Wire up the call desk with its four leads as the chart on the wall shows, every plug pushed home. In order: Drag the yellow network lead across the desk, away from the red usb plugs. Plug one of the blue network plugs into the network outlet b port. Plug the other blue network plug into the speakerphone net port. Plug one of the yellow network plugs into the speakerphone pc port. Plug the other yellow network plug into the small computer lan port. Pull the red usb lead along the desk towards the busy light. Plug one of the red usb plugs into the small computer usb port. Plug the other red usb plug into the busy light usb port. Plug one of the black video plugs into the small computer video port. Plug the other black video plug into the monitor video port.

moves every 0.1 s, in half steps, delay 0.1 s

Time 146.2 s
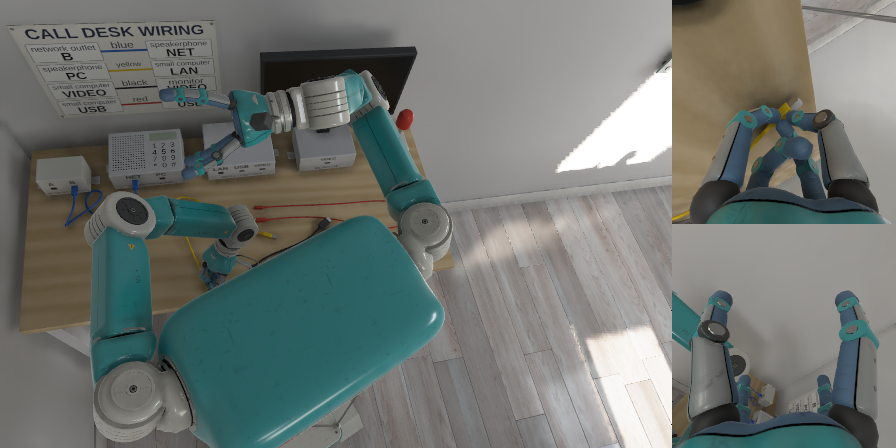C563 R467641349405508471471504596126t500427623i572500623m500572623r428500623e542686411 L461793346461585465555491417000t500513622i514500624m500517579r503500619e434700338

Li502500500r489500505
Lr489500501
Lt500499501r489500501
Lr488500501
Lr485500503
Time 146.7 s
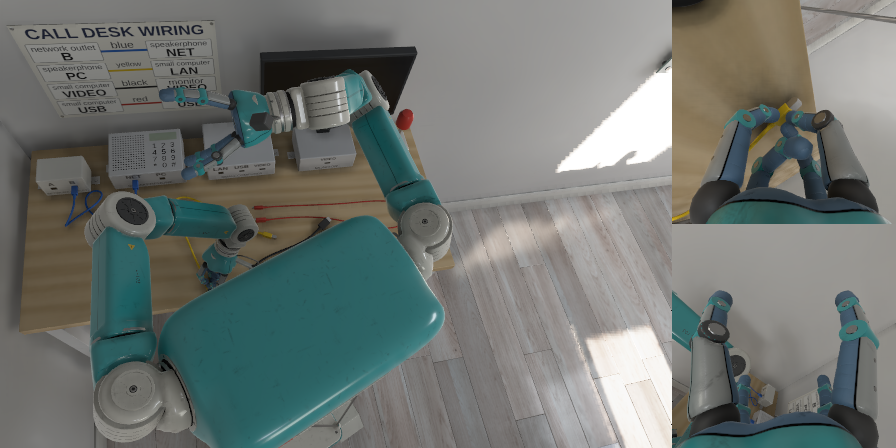C563 R467641349405508471471504596126t500427623i572500623m500572623r428500623e542686411 L461793346462585465555490417000t500512623i516500624m500517579r495500620e434700338

Lt500501500r488500503
Lt500502499
Lt500503499
hold
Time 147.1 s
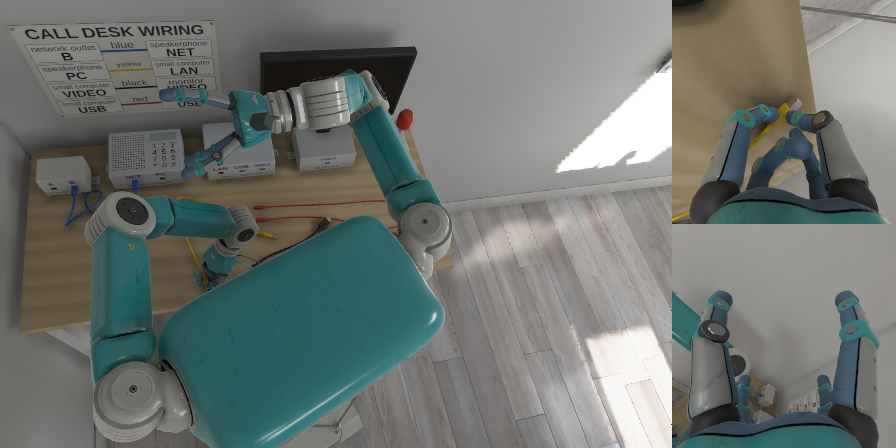C563 R467641349405508471471504596126t500427623i572500623m500572623r428500623e542686411 L461793346462585465555490417000t500512623i516500624m500517579r482500623e434700338

hold
Lt500501501
Lt500499502
Lt500498503
L498504499501502498500t500498503
L496506500500500488500t500499503
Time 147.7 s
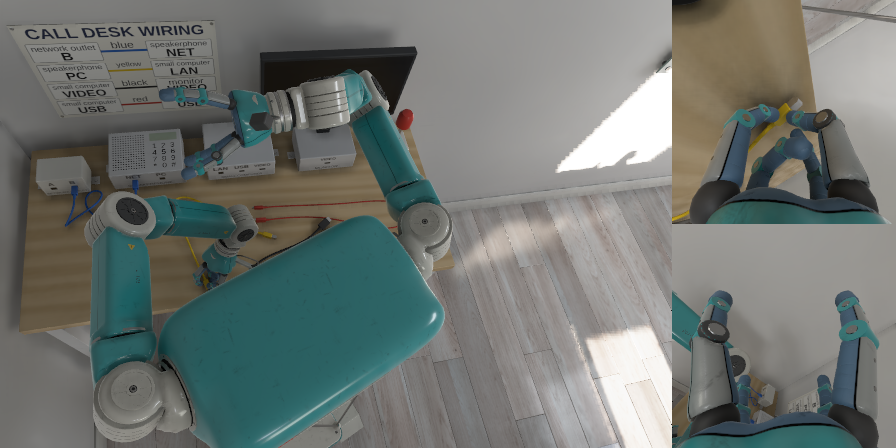C563 R467641349405508471471504596126t500427623i572500623m500572623r428500623e542686411 L461793346461585465555491417000t500512622i516500624m500517579r480500623e434700338

L493508500496498479500
L492508502494496471500t500502501
L492510502493494468500t500504499
L493510500494494466500t500506497
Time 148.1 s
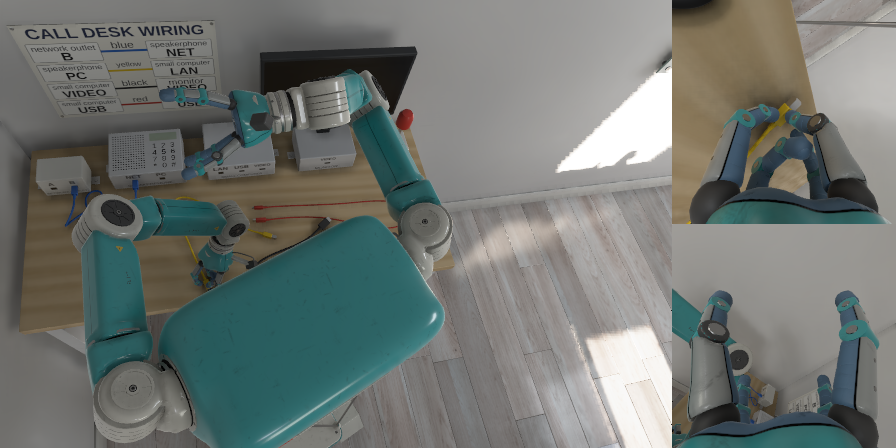C563 R467641349405508471471504596126t500427623i572500623m500572623r428500623e542686411 L461793346474589461554480418000t500511625i516500624m500517579r480500623e427701336

L496510500494496466500t500506496
L497506501494496466500t500504496
L497502501492494465500t500501498
L496502500492494465500t500497501i502500499
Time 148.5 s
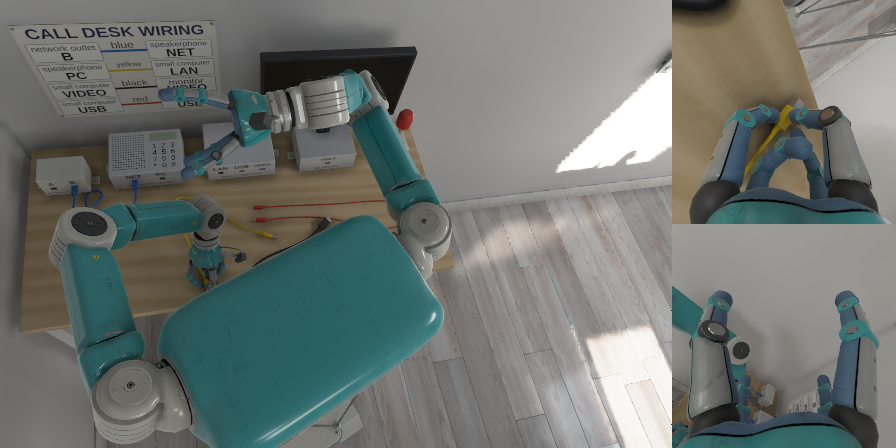C563 R466642349405508471471504596126t500427623i572500623m500572623r428500623e542686411 L460795347498590456550462422000t500517621i516500623m500517579r480500623e417705331

L497502501493496468500t500495503
L497500501494496471500t500494504i501500500
L498500499495496474500
L499500497497498485500t500495501
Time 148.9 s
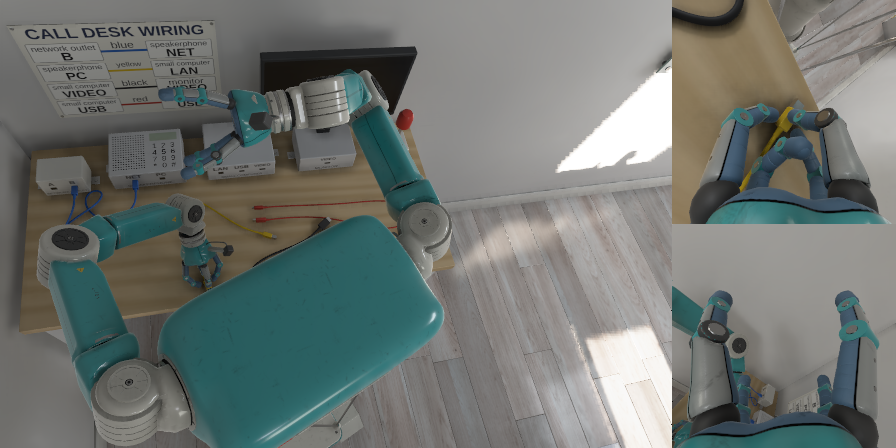C563 R466641349405508471471504596126t500427623i572500623m500572623r428500623e542686411 L460795347521584451541447426000t500514623i517500623m500517579r480500623e410711325

hold
Lt500497498
Lt500499496
Lt500508498i501500500r501500500
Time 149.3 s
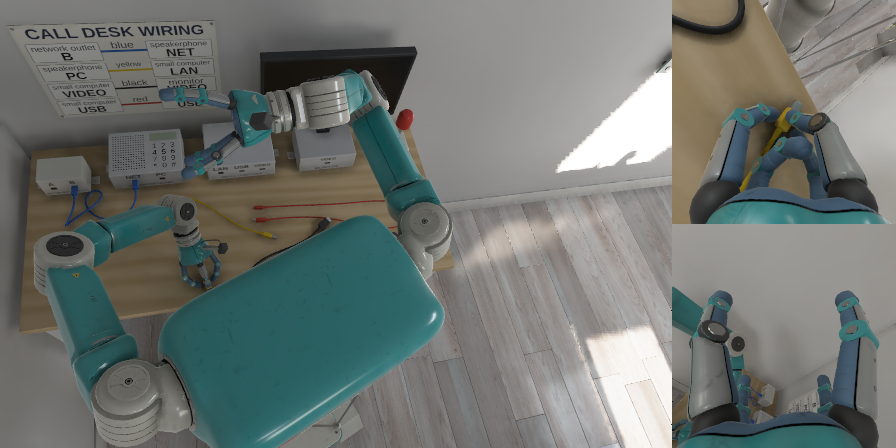C563 R466641349405508471471504596126t500427623i572500623m500572623r428500623e542686411 L460795346528582450538442428000t500512624i517500623m500517579r480500623e409713323

Lt500515498
Lt500520499
Lt500508501
L502498501500500500500t500498502
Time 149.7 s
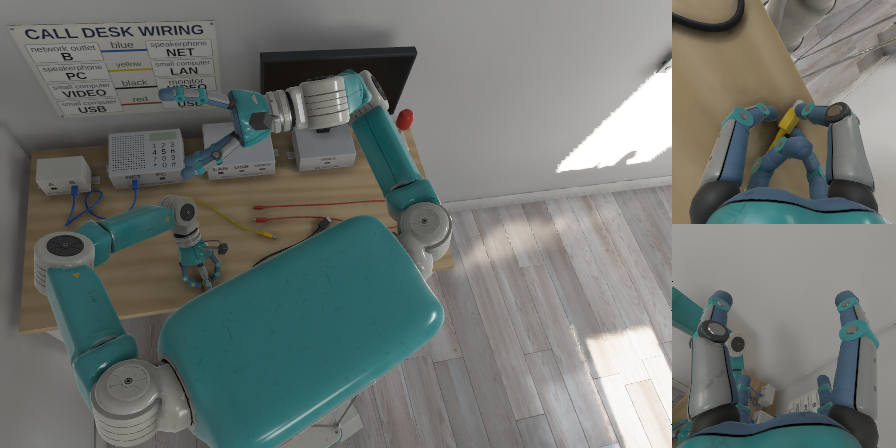C563 R466642349405508471471504596126t500427623i572500623m500572623r428500623e542686411 L460796346527582450538443427000t500528622i518500623m500517579r481500623e409713323

Lt500491502
Lt500491500
Lt500493499
hold
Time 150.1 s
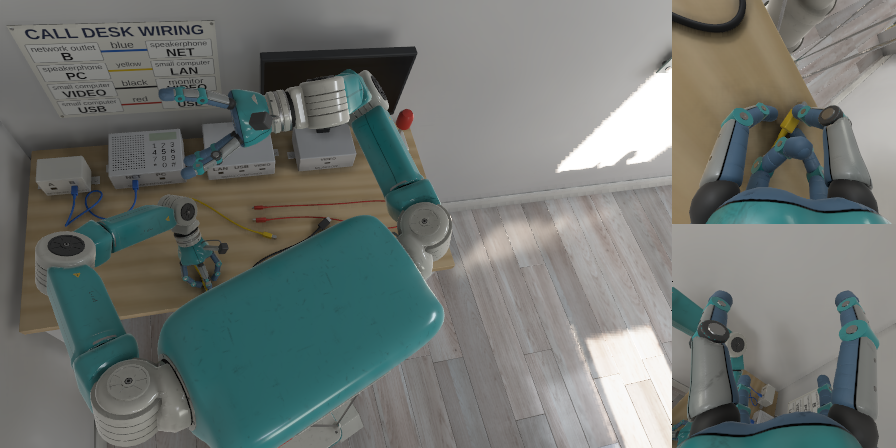C563 R466641349405508471471504596126t500427623i572500623m500572623r428500623e542686411 L460796347528582450538443428000t500520624i518500623m500517579r481500623e409714323

Lt500496499
Lt500494499
Lt500493499
Lt500492498
L498498499
L497490498504498498500t500494496
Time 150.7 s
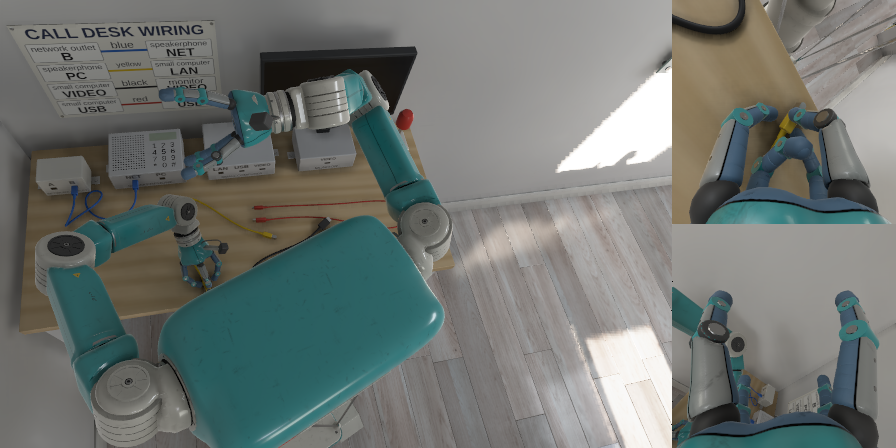C563 R466641349405508471471504596126t500427623i572500623m500572623r428500623e542686411 L460795347528582449538442428000t500515624i518500623m500517579r481500623e409713324

L496480495509496493500t500496496
L494476494516494489500t500502499
L492480493520492486500t500506502e455480466
L492484493520492486500t500506503e458486464
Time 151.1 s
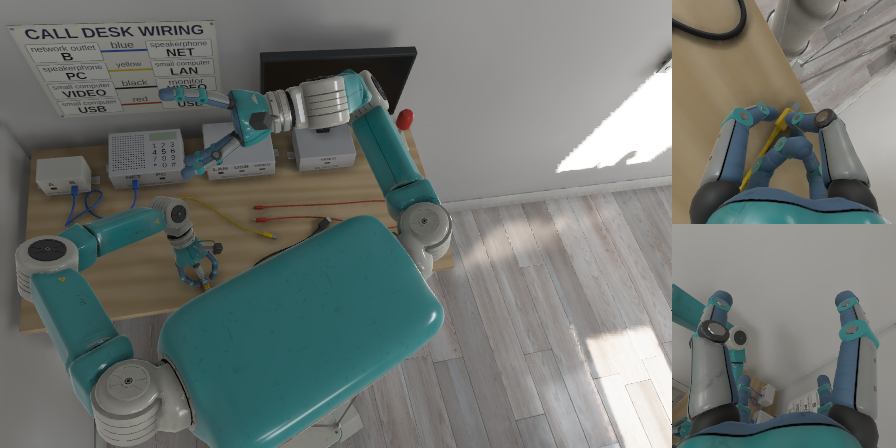C563 R466641349405508471471504596126t500427623i572500623m500572623r428500623e542686411 L459792346534584458537446424000t500512620i518500623m500517579r481500623e404711320

L492486493516494489500
L496490495509498493500
hold
hold
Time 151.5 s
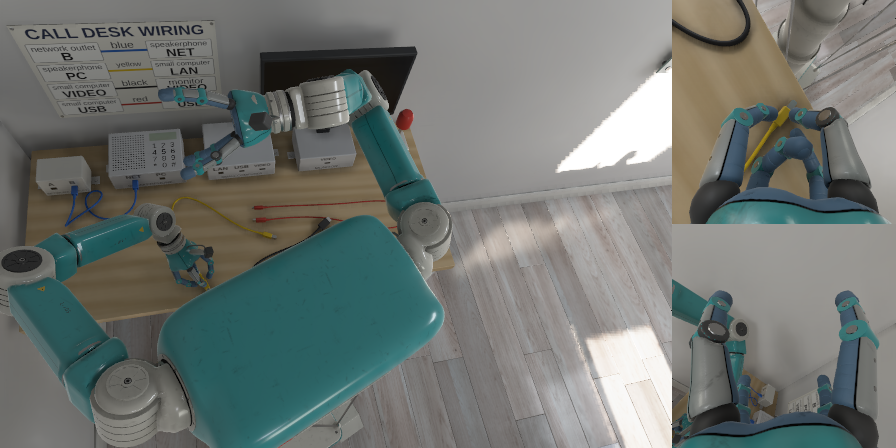C563 R466642349405508471471504596126t500427623i572500623m500572623r428500623e543686411 L458790345541585467536451421000t500517623i518500623m500517579r481500623e397709314

hold
Lr507500500
hold
hold
hold
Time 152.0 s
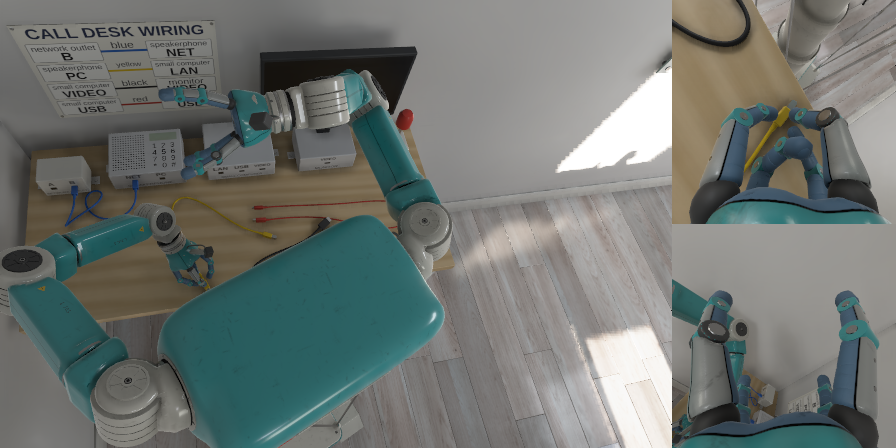C563 R466642349405508471471504596126t500427623i572500623m500572623r428500623e543686411 L458790345541585467536451421000t500517623i518500623m500517579r486500623e397709314

hold
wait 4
L499504497502500489500
L498510499505502480500
L497512498504504477500
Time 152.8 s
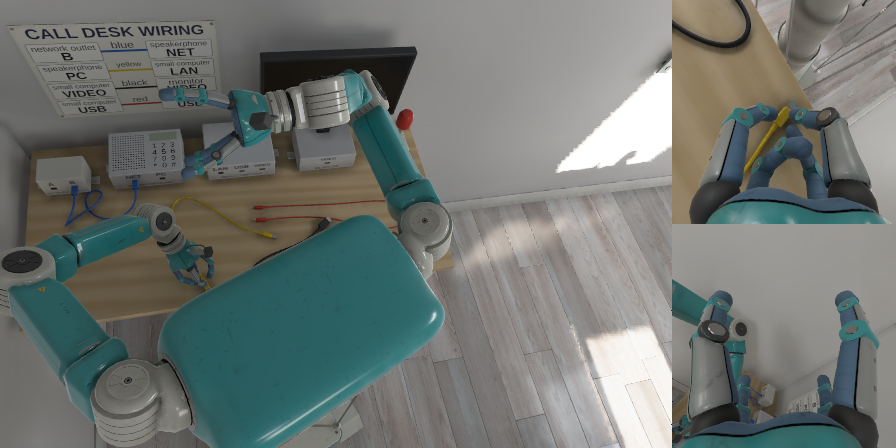C563 R467641349405508471471504596126t500427623i572500623m500572623r428500623e543686411 L458790345544583467534450420000t500517623i518500623m500517579r488500623e396710313

L498512499504504477500
L501514498503502483500
L499512497502502489500
L501506498
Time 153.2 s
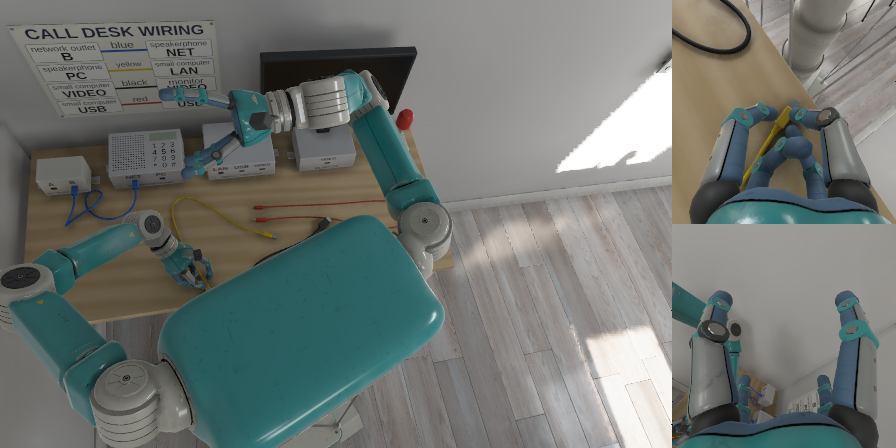C563 R466642349405508471471504596126t500427623i572500623m500572623r428500623e543686411 L457794345556576468525448418000t500517623i518500623m500517579r488500623e396717308

hold
hold
hold
Li494500500r505500500
hold
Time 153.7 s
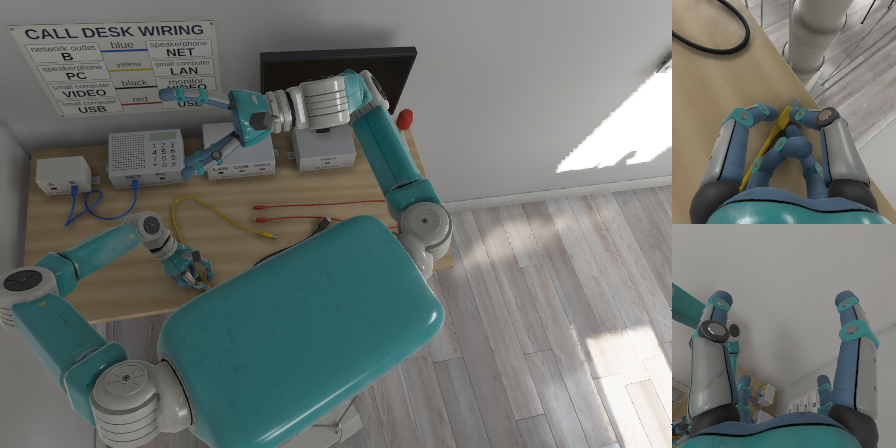C563 R466641349405508471471504596126t500427623i572500623m500572623r428500623e543686411 L458795345557575467523447418000t500517623i518500623m500517579r488500623e396718308

Li494500500
hold
Li495500499r504500500
Li493500498r505500499
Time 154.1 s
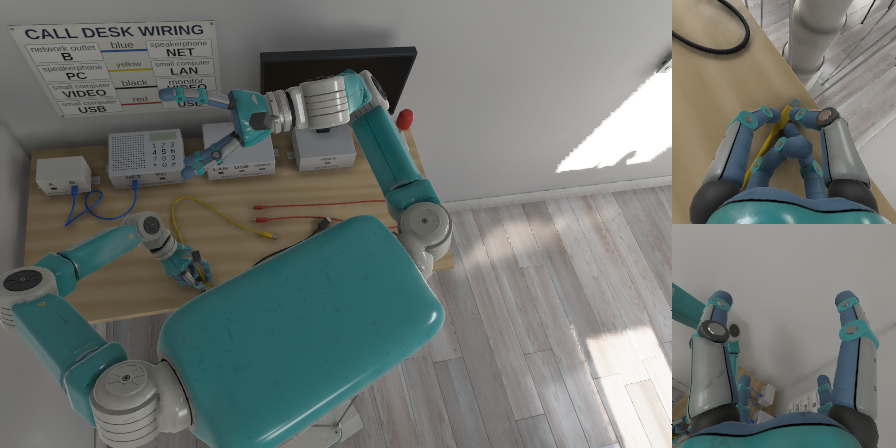C563 R466642349405508471471504596126t500427623i572500623m500572623r428500623e543686411 L458795345557575467523447418000t500517623i514500624m500517579r491500624e396718308

Li492500496r507500498
Li491500495r508500497
Li490500494r509500495
Lr508500495
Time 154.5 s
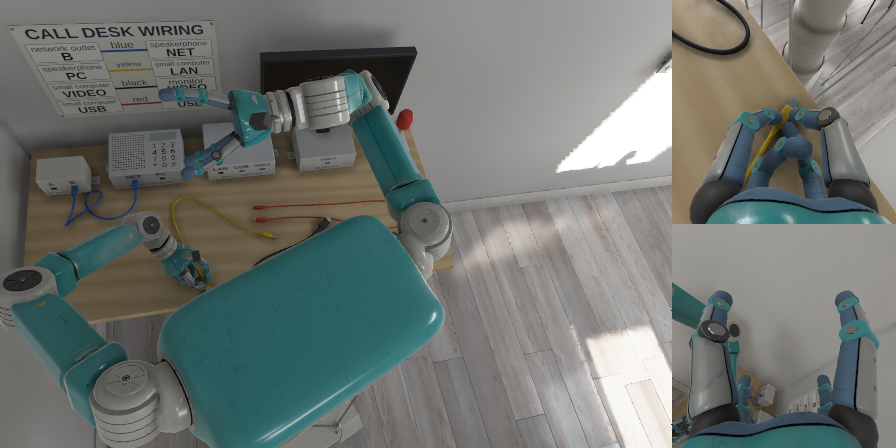C563 R466641349405508471471504596126t500427623i572500623m500572623r428500623e543686411 L458795345557575468523447418000t500517623i511500623m500517579r493500624e396718308

hold
hold
L502498501495500509500
L504496500489500519500
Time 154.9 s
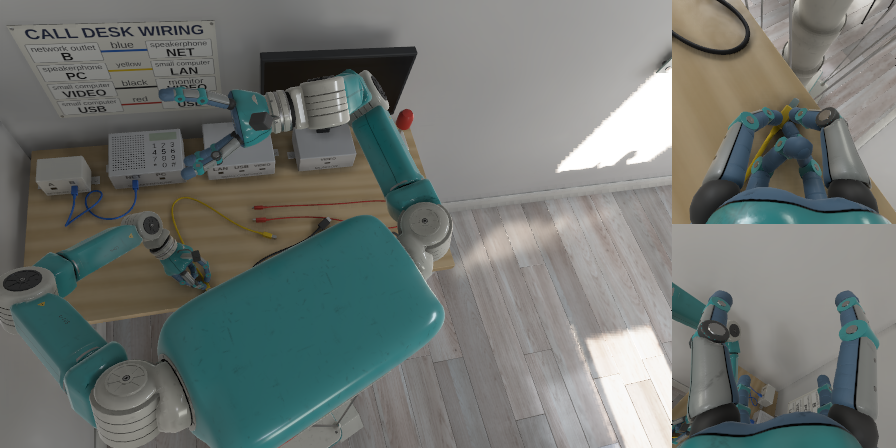C563 R466642349405508471471504596126t500427623i572500623m500572623r428500623e543686411 L458795345557575467523447418000t500517623i511500623m500517579r494500623e396718308

L508496502485500526500
L508496502484500528500
L508498502483500529500
L508498502481500528500
